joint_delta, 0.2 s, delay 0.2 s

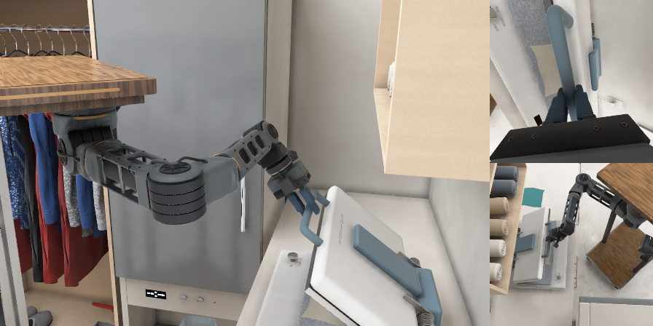R joints 87 90 -86 125 -123 88 -8, 765 -307 319, 42 -41 -81, 57 -57 59, 20. Torso joints 495. Camera 32 -1166 797, 51 81 -30, 85 -53 1

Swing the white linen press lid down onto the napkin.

R516429391563383501560494
